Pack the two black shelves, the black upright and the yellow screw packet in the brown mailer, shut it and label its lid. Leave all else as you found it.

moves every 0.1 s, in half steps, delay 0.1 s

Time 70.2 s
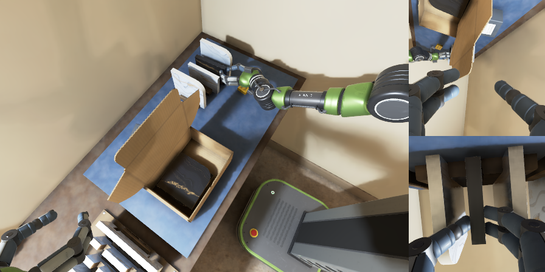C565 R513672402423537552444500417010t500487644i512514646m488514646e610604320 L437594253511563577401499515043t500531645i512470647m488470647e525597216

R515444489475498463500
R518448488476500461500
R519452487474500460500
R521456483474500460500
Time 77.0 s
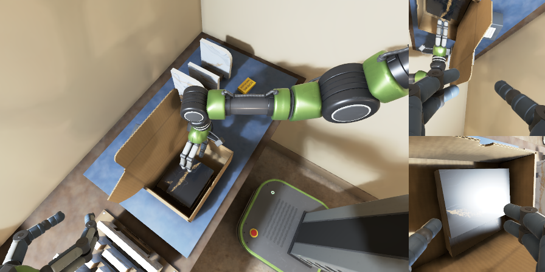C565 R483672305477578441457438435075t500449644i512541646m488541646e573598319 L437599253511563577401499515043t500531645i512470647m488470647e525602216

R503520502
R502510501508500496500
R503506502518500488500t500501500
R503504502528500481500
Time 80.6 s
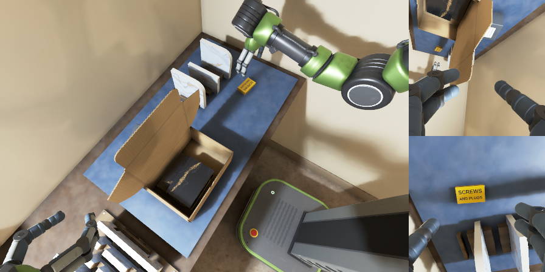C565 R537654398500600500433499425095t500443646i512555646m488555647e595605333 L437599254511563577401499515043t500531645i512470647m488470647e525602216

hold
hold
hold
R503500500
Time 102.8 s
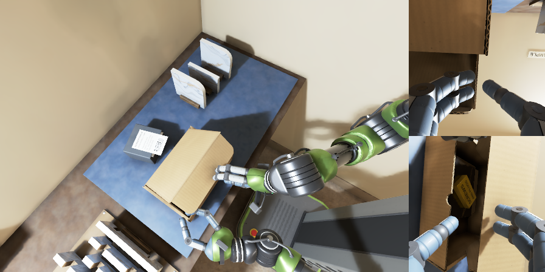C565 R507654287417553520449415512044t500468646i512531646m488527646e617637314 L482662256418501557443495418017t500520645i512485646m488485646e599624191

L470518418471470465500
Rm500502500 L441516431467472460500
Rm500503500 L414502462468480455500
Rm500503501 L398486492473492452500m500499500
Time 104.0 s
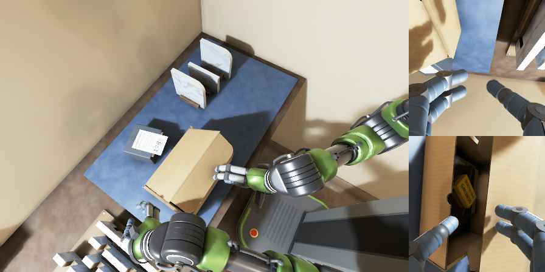C565 R507654287417553520449415512046t500468646i512531646m488531646e618637314 L447651262455576547435509424023t500521646i512480646m488480647e563637220

L541474622487538449500
L565490616488534455500
L574506601489530463500
R500500500 L562524575492522473500
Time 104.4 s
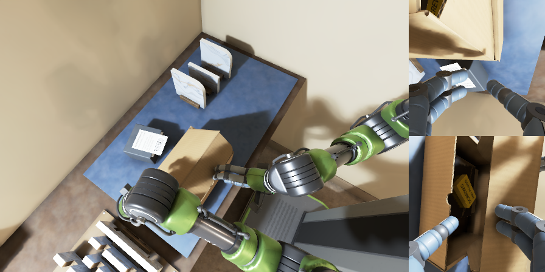C565 R507654287417553520449415512046t500468646i512531646m488532647e618637314 L454647282490588547425525438023t500521646i512480646m488480647e542634230

R500504500 L546534549495514482500
R500520500 L528530522
R498536499m500500501 L520522502
R494548501 L515516493
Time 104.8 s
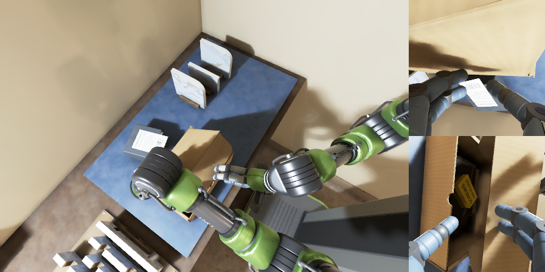C565 R507657287417553520449415512047t500468646i512531646m488534647e618637315 L463652290503590544423531444023t500521646i512480646m488480647e541633234

R491550506m500498500 L513512492
R489546509m500497500 L513510492
R490542508 L512510494
R495538504 L512512494i500499501
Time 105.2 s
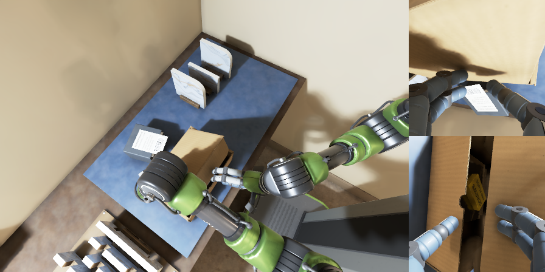C565 R506665288417552520449415512047t500468646i512531646m488532647e619637315 L465655289503589545423531444023t500521646i512481646m488480647e543634232

R499534502m500498500 L512514494
R503528500m500498500 L513514492
R507522497 L513514492
R511516495 L513516492
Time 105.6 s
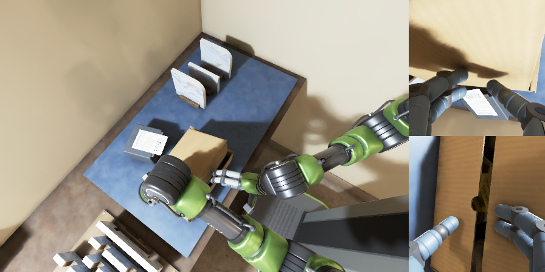C565 R506670287417553520449415512045t500468646i512531646m488529647e620637316 L466657288503589545423531444023t500521646i512481647m488480647e546634231

R515512493m500501500 L513518492i500498500
R521506488m500503500 L514522490
R528502481m500505501 L516526492
R541498473 L516530492
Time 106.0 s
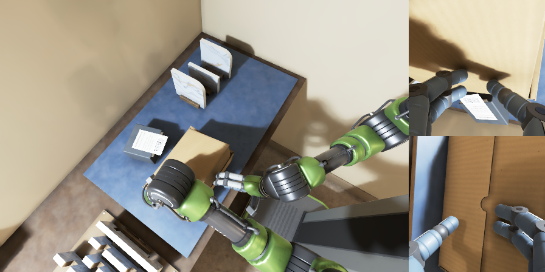C565 R508672286418553520448415512045t500468646i512531646m488529646e621637316 L467660287503589545423531444024t500521646i512480647m488480647e548635229

R549498468 L516532492i500501500
R549498468 L514530490t500501500i500501500
R539500476 L512526494
R523498484 L508522496
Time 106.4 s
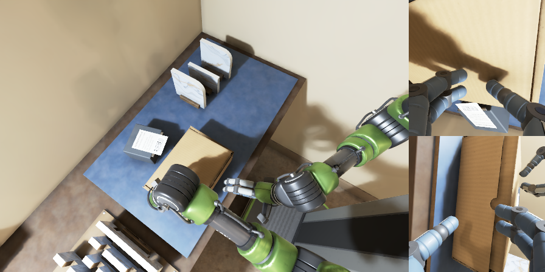C565 R517672280418553520449415512046t500468646i512531646m488531647e625636319 L470665285503589545423531444023t500520645i512480647m488480647e551636227

L507518497
L504514498
Lt500502501
hold
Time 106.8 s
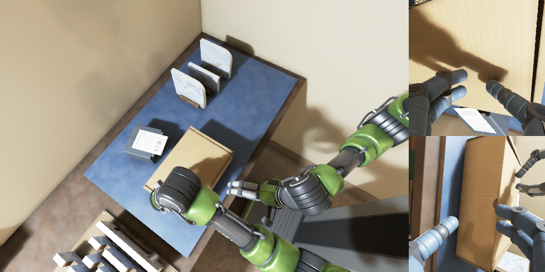C565 R518672280418553520449415512046t500468646i512531646m488531647e625636319 L470667285503589545423531444023t500520645i512480647m488480647e552636226

Lt500503501
hold
L503504500
hold
R502490501498502499500t500506499i500495500m500494499 L502496501501502498500t500508501i500496500m500496500
R507458507497502493500 L498472506503504495500t500509501
R502428521495502489500t500506500m500494500 L489454519505508489500t500509501
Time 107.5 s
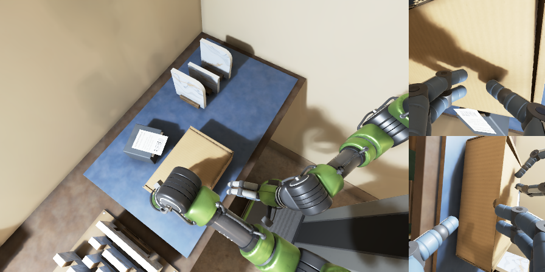C565 R518672280418553520448415512045t500469646i512530646m488531647e625636319 L470667285503589545423531444024t500521645i512480647m488480647e552636226

R478412548495502487500t500504500i500495500m500495500 L474460540513516478500t500503500
R450420575495502487500t500505499i500496499m500496499 L459480562519524467500t500498500
R420446596496504488500t500501500i500499500m500499500 L451496573523530460500
R403470603499504492500t500505499i500497499m500496499 L449498576523532460500
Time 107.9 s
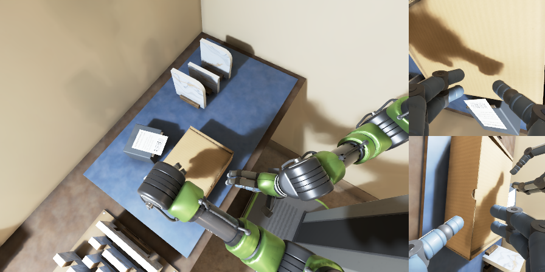C565 R513658289423560519442420516030t500476645i512524646m488523646e619637315 L466661293521584550423546456034t500527646i512476647m488476647e536632234

R394490606500502493500t500499501i500501501m500501501 L456498569523530464500
R394498606500502493500t500504499i500497500m500497500 L464500558519524469500
R395504604t500498501i500500501m500501501 L476516542516518477500
R395506604501502496500 L488532528510510485500
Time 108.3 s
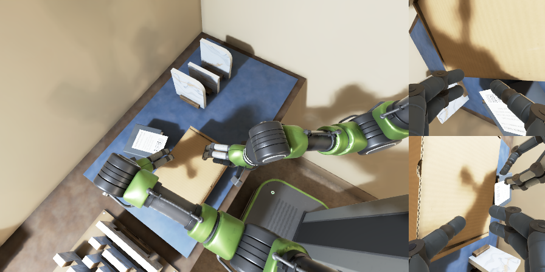C565 R494656307426564519438424517027t500478645i512523646m488522646e603635313 L458662305547570554430567476032t500526646i512476647m488476647e520624241

R397508601 L495546514
R404508594500502497500t500499500 L503544502501502498500
R421508581500502497500 L511530495
R439506562 L520514489
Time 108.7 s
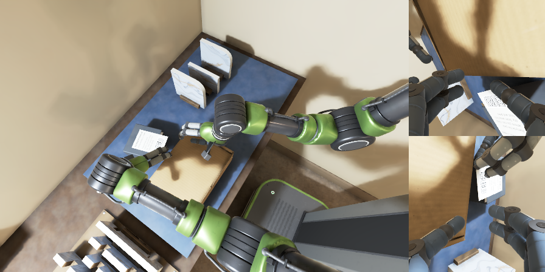C565 R476658324428566520436425518030t500476646i512523647m488523647e587631316 L457669307553565555432571480032t500526646i512476647m488476647e518623242

R467502536 L531502483
R488498514 L541498477
R500498503 L551498472
L555498470t500498499
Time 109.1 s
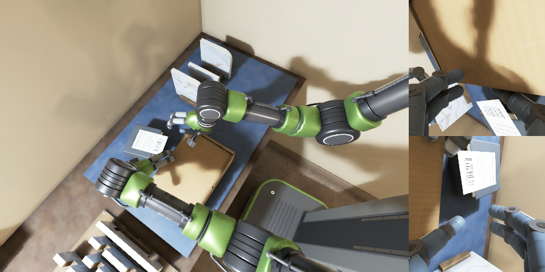C565 R470659331428567520436426518029t500476645i512523647m488523647e583629317 L461670305552566555432571481033t500527646i512476647m488476647e522625240

L553500469
L547500475
L537500479t500497499
L525492488
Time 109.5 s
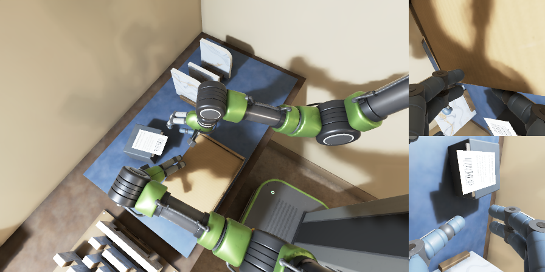C565 R470658331428567520436425518030t500476645i512523647m488523647e583629317 L470670300552566555432570480033t500526646i512476647m488476647e532630235

L510472497
L497452500500502503500
L493438495495506514500
L494436484490514525500t500500501
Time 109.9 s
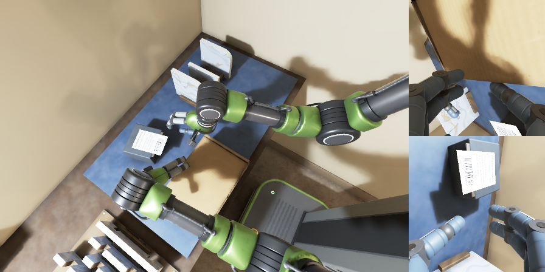C565 R470658331428567520436425518030t500476645i512523647m488523647e583629317 L472665299552566554431570481031t500524645i512476647m488476647e532630235

L501448471482520536500
R499502494 L505462462478526546500t500501501
R489512478 L509474455476528552500t500501500
R476524458 L511480454476528552500
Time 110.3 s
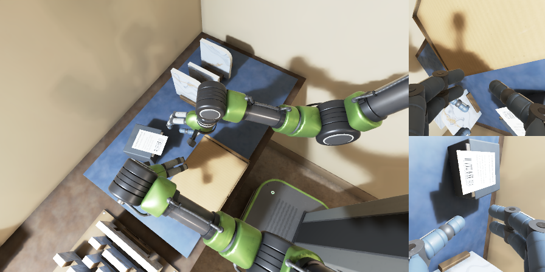C565 R470659330428567520436425518030t500476645i512523647m488523647e582629317 L471657294541582541415551484031t500525646i512476647m488476647e536632235

R464536443 L512482452476528552500
R460544442 L512484452476528552500
R464546457 L512484452475528553500
R470540477 L512486452475528553500
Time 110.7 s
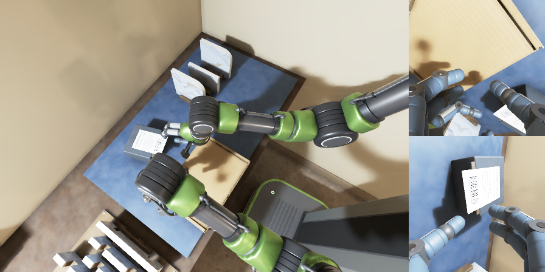C565 R464664322428567520436425518030t500476645i512523647m488523647e578627315 L472655286521594525403524493032t500525646i512476647m488476647e544634232

R484524491 L512486452475528553500
L513486453475528553500
L513486453475528553500
R503498500 L515486452474528550500
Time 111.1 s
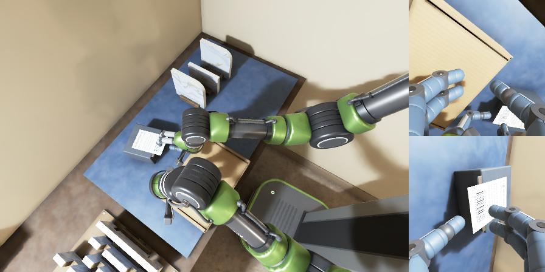C565 R460670319428567520436425518030t500476645i512523647m488523647e575626314 L473652276489599507401488511032t500525646i512476647m488476647e561637221

L512486452475526549500
L509488455478524546500
L509490462480522539500
L510492472484518530500
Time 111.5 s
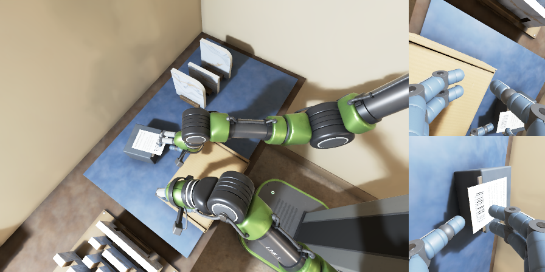C565 R460669319428567520436425518030t500476645i512523647m488523647e575626314 L474650268464593498410466527032t500525646i512476647m488476647e571636213

hold
L505498493497504508500
hold
hold
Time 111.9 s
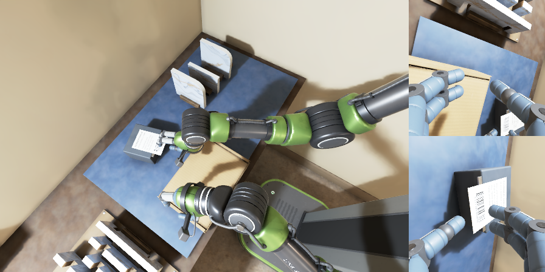C565 R460670319428567520436425518030t500476645i512523647m488523647e575626314 L474649265451587495418456537032t500525646i512476647m488476647e578634207

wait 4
R503498500
hold
hold
R490510503t500505500i500494500m500494500
R478520507
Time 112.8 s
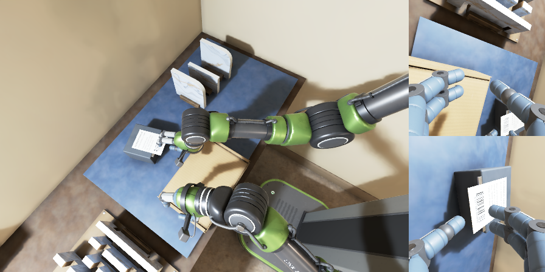C565 R460669319428567520436425518030t500476645i512523647m488523647e575626314 L474649265451587495418456537032t500525646i512476647m488476647e578634207

R471526509t500505500 L503498500
R474524509t500505500i500494500m500494500
R484516506t500505500i500494500m500494500
R493508503t500505500i500494500m500494500
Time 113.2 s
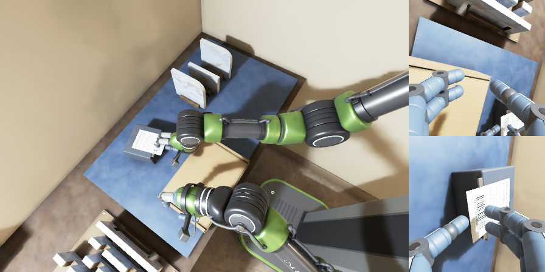C565 R455674321428567520436425518016t500482645i512516647m488516647e570623314 L474649265451587495418456537032t500525646i512476647m488476647e578634206

Rt500505500i500494500m500494500
Rt500505500i500494500m500494500
Rt500505500i500494500m500494500
Rt500505500i500494499m500494499
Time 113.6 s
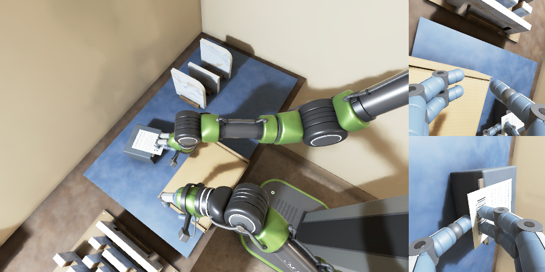C565 R455675321428567520436425518006t500487645i512510647m488510647e570623314 L474649264451587495418456537032t500525646i512476647m488476647e578634206

Rt500503498i500496498m500496498
Rt500509495i500493496m500492496
Rt500515492i500488494m500488494
R503500500m500487494
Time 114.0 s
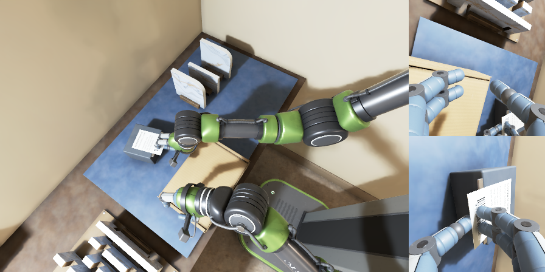C565 R454675321428566520436425518001t500490645i512508647m488508647e570623314 L474649264451587495418456537032t500525646i512476647m488476647e578634206

Rm500487494
Rt500511495i500487494
hold
hold
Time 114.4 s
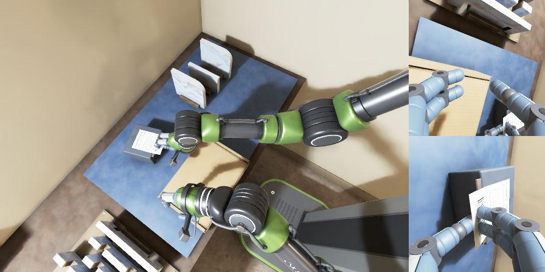C565 R454674321428566520437425518000t500492644i512508647m488508647e570623314 L474649265451587495418456537032t500525646i512476647m488476647e578634206

R511474498 Lt500495500i500505500m500505500
R517444497
R523412494t500511495i500487494m500486494 Lt500495500i500505500m500505500
R527394492500498500500 Lt500495500i500505500m500505500
